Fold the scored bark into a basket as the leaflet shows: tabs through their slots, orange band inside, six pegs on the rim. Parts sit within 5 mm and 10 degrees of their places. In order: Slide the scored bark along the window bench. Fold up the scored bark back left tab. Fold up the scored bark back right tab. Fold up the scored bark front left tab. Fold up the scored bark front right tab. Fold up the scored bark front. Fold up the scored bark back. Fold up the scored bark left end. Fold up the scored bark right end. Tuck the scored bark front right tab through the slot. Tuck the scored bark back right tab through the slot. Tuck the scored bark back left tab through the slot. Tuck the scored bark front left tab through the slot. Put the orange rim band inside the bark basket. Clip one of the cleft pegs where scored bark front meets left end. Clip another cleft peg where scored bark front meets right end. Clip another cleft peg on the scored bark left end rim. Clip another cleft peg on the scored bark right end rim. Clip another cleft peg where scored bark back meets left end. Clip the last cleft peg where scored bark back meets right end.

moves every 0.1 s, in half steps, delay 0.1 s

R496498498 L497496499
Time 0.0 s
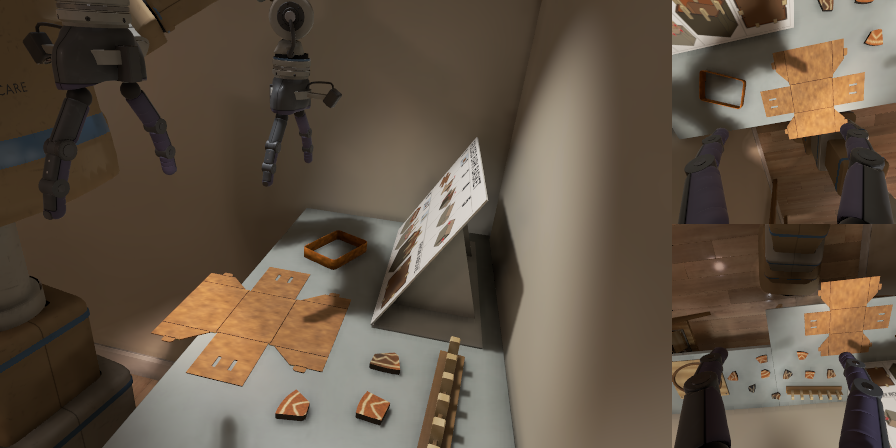C524 R444541363500600500538500592126t500426646i500574647e400463329 L482559440500600500462500408126t500575646i500426647e458474487

hold
hold
hold
L496498498
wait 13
R496500498t500501500i500499500 L496496498500498500500t500499500i500501500
R498508489505502497500t500512500i500488500 L494496492498488501500t500488500i500512500
R499520477509504492500 L494498480496472501500
R502540453517508486500t500510499i500490499 L490498461491448501500t500490500i500511500
R504558434525512480500t500507499i500490499 L484500445488424503500t500493500i500511500
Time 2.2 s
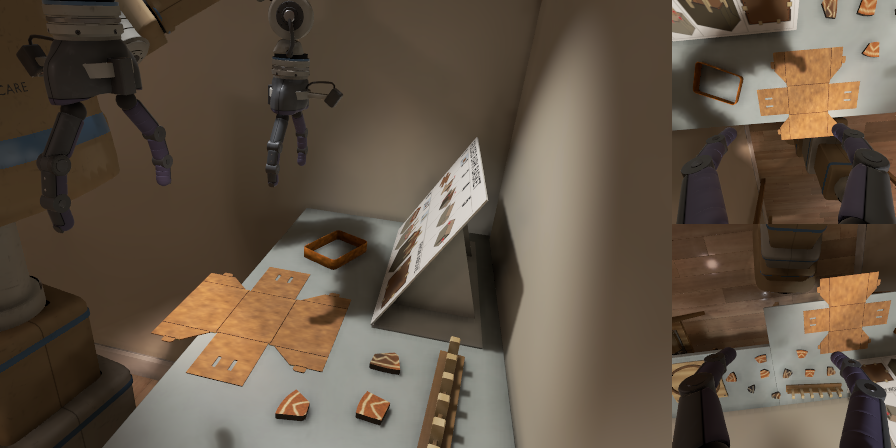C524 R445546358506600506541492591107t500438646i500561647e400467316 L481559436499600497483496402108t500562646i500438647e459475486

R503566430529514478500t500506500i500489500 L482500435487408506500t500494500i500511500
R502562436527514479500t500506500i500488500 L481500430486400507500t500495500i500511500
R502546453520510484500t500506500i500488499 L481500430482396510500t500494500i500511500e514514478
R500526471512506489500t500507500i500495500 L481498430482396512500t500493500i500504500e513512477
R499510488t500508500i500495499 L481498430482396517500t500492500i500504500e515518473
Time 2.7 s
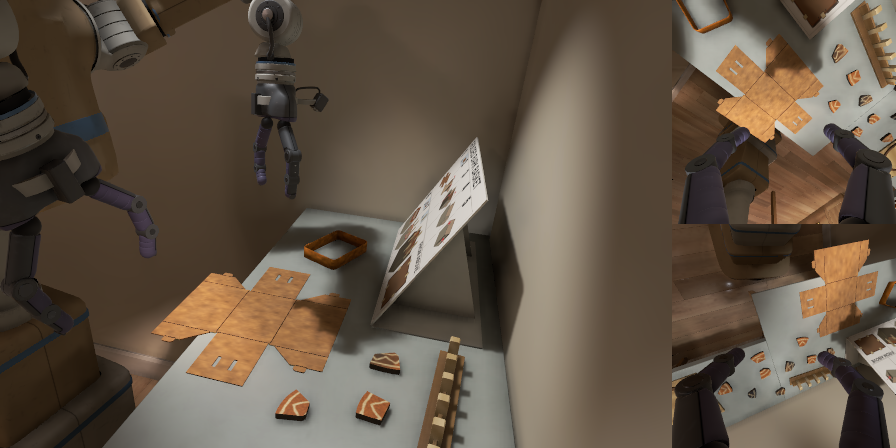C524 R447560344522594525547467582083t500447646i500546646e394480291 L477560418501599484561487422084t500554647i500453647e462478482

R498500497502502499500t500508499 L481502430480396521500t500492499i500504498e515522473
Rt500499500i500492499 L483502429480398524500t500501500i500505500
Rt500507500i500481497 L483500429479398526500t500492500i500519498
R498498501t500502500i500501500 L481500430480400531500t500498500i500500499
Rt500501500i500504500 L481500430479402534500t500497499
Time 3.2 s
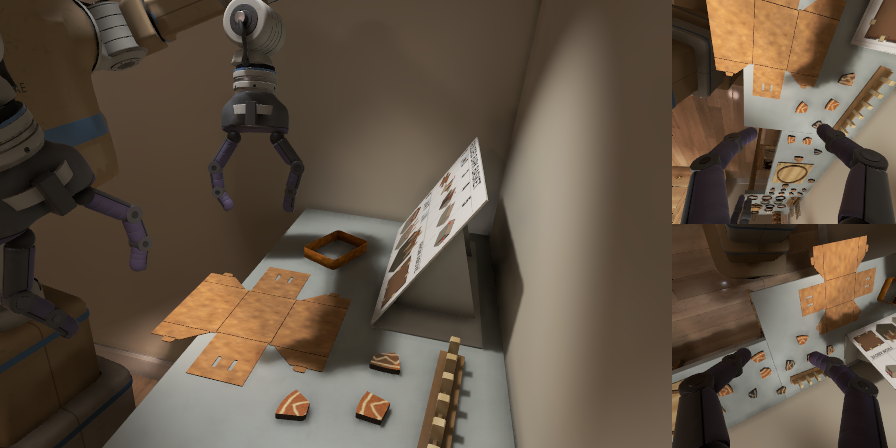C524 R447561343524594526547466581060t500457646i500533644e392482288 L472561396503594467598503517061t500543646i500466646e467485473

Rt500500499i500510501 L484500434479406534500
L484500438481414532500t500500499e509520467
Rt500501499 L486500451484432526500e505514472
L490498468488454518500
L493498486494476509500
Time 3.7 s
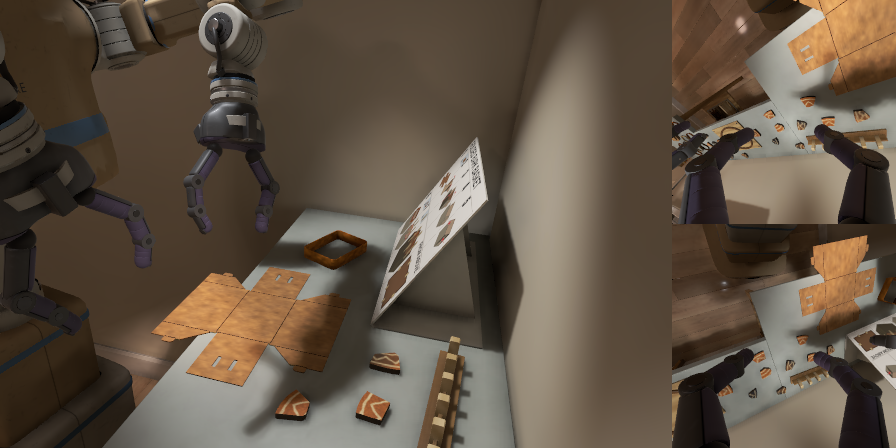C524 R447561343523594526547466581069t500457645i500542645e392482288 L469561381506590457563530571070t500544645i500457645e469489466

hold
hold
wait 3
R496496501 L497496502
hold
L497496502
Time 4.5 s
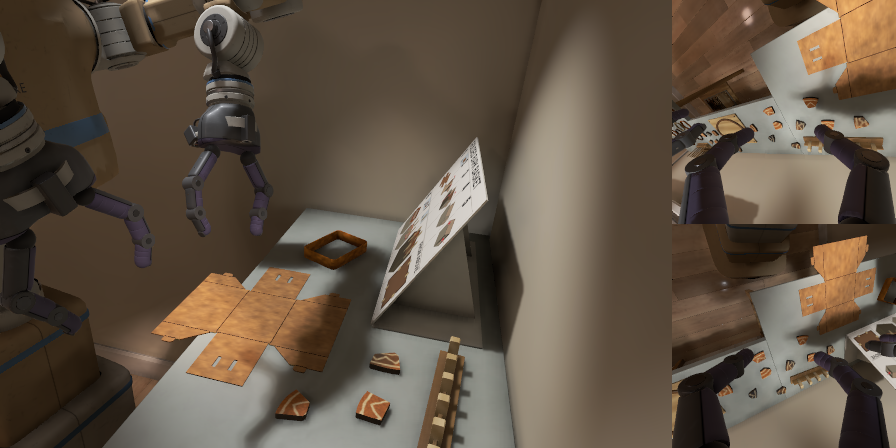C524 R447561343524594526547466581069t500457645i500543645e392482288 L469561381507590456558532575070t500544645i500457645e469490465

hold
hold
B500501501
B499507510
B497517526
B495529543
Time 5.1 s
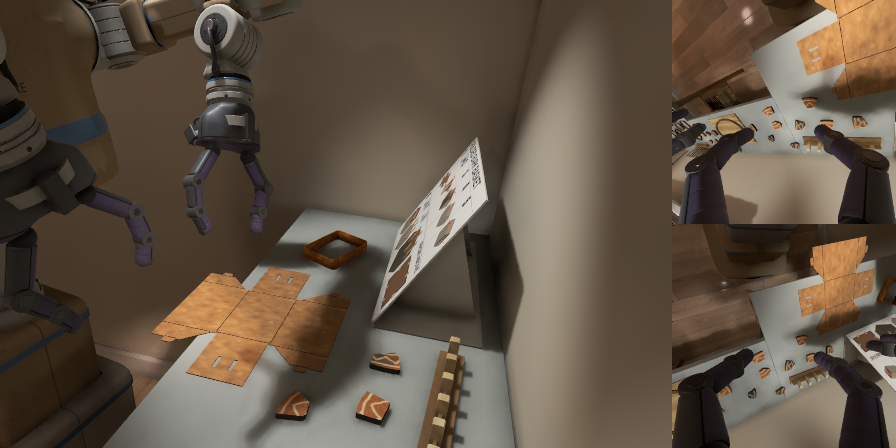C524 R448561346523594527545465582069t500457645i500543645e397482292 L469561384508590457556532576070t500544645i500457645e468490472

B494537555
B493542562
B492542562
B493538555
B495529544
